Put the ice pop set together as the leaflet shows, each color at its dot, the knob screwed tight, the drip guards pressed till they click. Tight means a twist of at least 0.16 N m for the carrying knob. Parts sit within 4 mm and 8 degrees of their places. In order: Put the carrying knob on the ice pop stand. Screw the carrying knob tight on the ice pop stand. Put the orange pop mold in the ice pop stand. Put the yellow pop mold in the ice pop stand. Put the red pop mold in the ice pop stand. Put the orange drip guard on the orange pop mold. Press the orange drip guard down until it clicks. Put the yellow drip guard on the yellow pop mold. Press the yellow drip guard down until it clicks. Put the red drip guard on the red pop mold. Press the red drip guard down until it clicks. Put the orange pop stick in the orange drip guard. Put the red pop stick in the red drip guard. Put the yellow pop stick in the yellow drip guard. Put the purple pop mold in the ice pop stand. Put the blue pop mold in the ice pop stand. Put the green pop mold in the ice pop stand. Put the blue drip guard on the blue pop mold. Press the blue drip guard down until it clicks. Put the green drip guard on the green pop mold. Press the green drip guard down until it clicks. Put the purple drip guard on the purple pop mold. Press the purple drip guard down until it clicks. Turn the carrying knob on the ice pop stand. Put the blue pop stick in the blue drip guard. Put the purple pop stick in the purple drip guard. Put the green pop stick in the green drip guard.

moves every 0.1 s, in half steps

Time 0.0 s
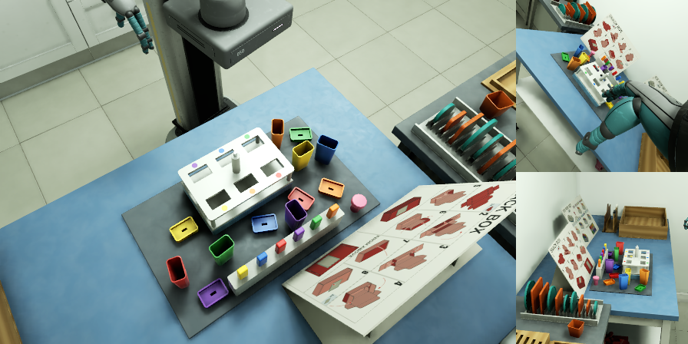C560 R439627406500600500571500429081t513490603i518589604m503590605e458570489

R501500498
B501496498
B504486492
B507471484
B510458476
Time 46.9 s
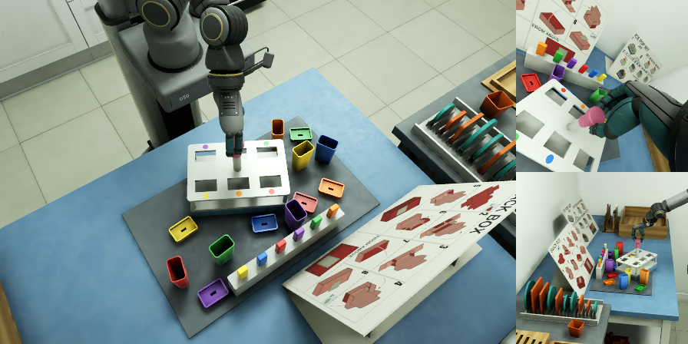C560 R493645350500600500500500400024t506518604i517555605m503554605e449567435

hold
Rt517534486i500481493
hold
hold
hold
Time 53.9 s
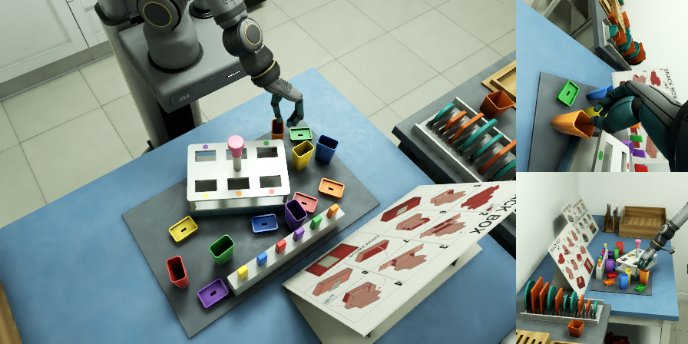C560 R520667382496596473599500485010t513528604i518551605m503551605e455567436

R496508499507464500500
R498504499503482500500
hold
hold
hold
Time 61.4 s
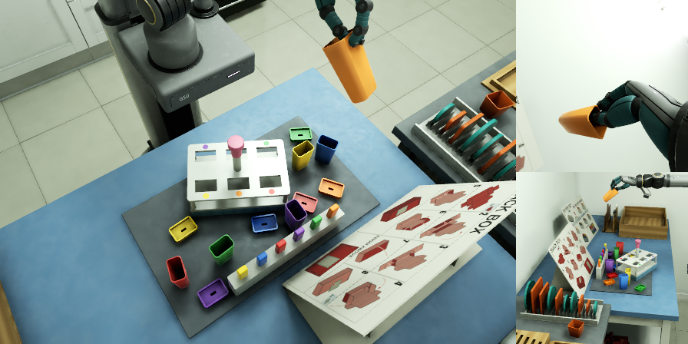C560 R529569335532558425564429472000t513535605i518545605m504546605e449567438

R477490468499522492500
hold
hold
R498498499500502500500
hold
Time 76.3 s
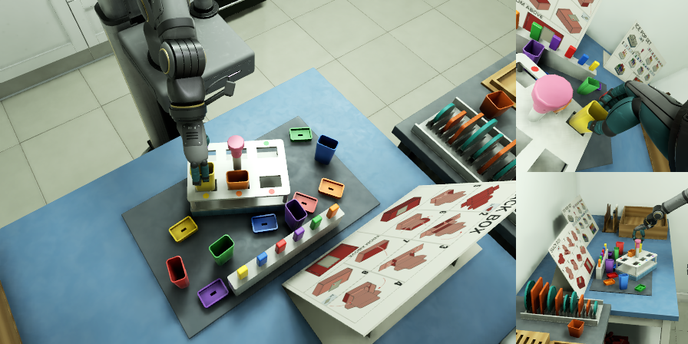C560 R477655340500600500508500400025t512521605i518558605m503558605e453568430

R498550499
R500544500
R500534500
R500524500
R498514499t500509498i500495499m500497499
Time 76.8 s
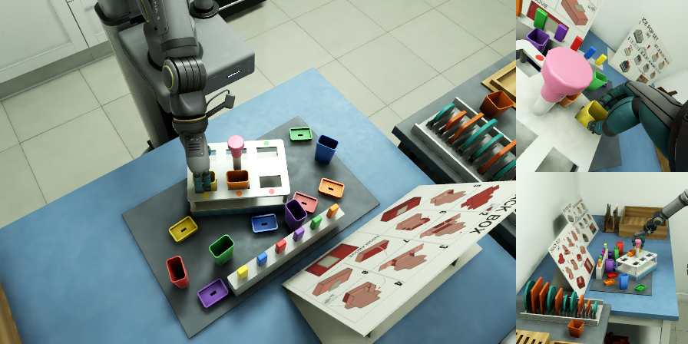C560 R477663340501600501509500400025t512521605i518558605m503558605e455569426

R500508497t500503500i500498500m500499500
Rt500499500i500501500m500501500
Rt500499500i500501500m500501500
R500500500t500498500i500502500m500502500
Rt500498500i500503500m500503500
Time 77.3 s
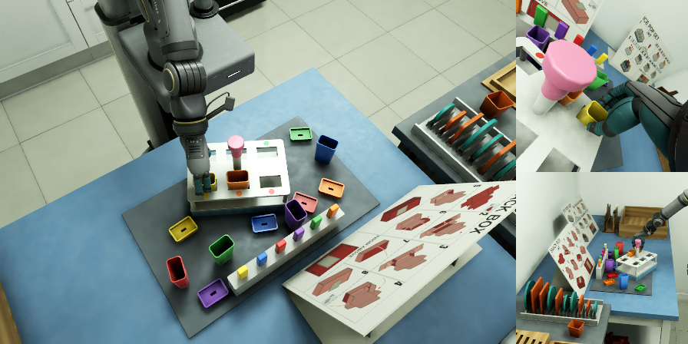C560 R477664340501600500509500400028t512519605i518560606m503560605e456569425

Rt500496500i500504500m500504500
Ri500503500m500502500
Ri500501500
Rt501499500
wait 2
R500478497t500496500i500504500m500504500
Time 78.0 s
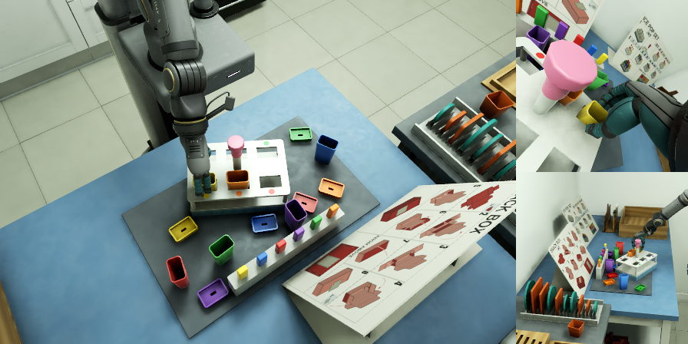C560 R477664340501600501509500400035t513515605i518563606m503563605e456569425

R499456494500498500500t500490500i500510500m500510500
R494438478500496500500
R488436456500492500500
R481454421500486500500
R473476393500482500500
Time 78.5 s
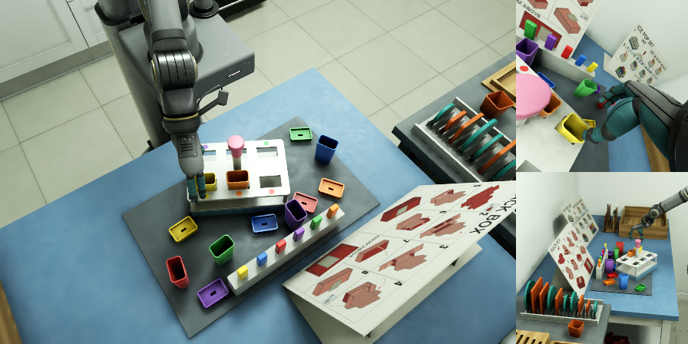C560 R475654332500600501513501401054t513506605i518573606m503573605e454569426

R466498371500478500500
R464514361500476500500
R464526361498476499500
R464536367498476499500
R470548386497480500500
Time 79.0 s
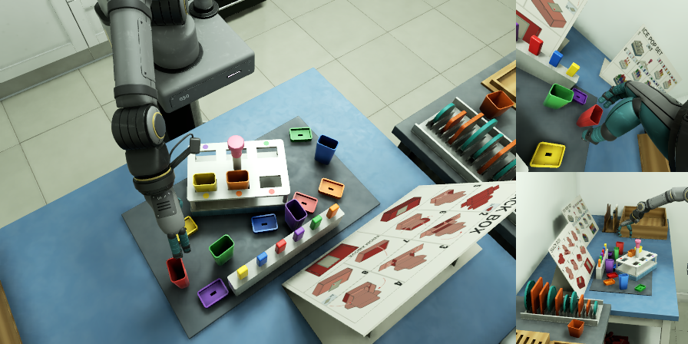C560 R468657306500600501529501404055t513505605i518573606m503573605e451579404

R475560409497482500500
R483562443
R491554468497492500500
R495536486
hold
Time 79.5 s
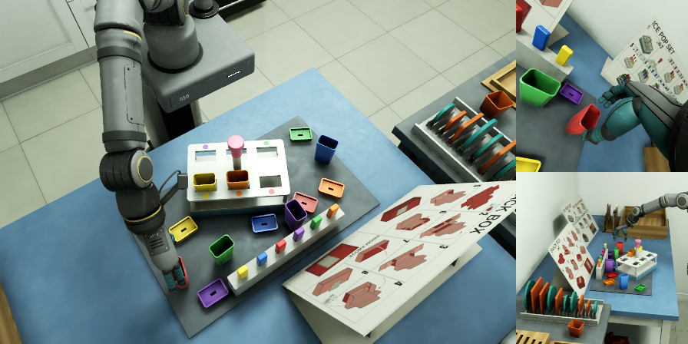C560 R465667296500600500536500407055t513505605i518573606m503573605e447590391

R501508498500500500500
hold
R500500500
hold
R500504500
R501514498500498500500
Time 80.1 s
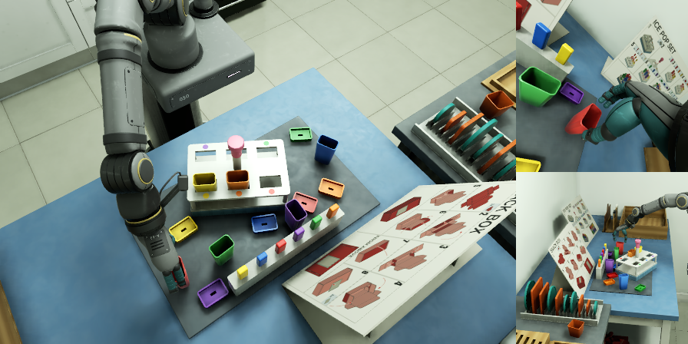C560 R465668296500600500536500407055t513505605i518573606m503573605e447591391

R501522498
R501526498
R500524500
R500518500
hold
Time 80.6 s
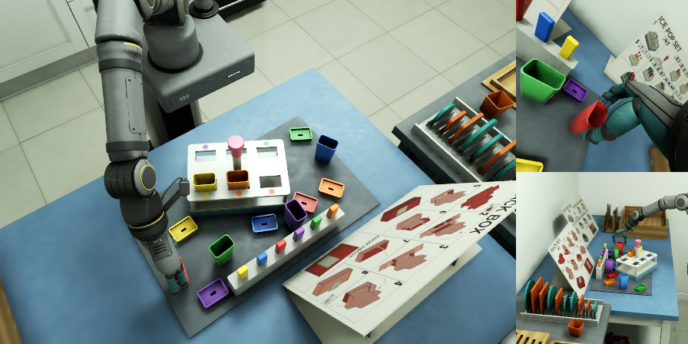C560 R466673296500600500537500407055t513505605i518573606m503573605e447593389

hold
hold
Rt500501500i500498500m500497500
Rt500503500i500496500m500495500
hold
R500500500t500503500i500496500m500495500
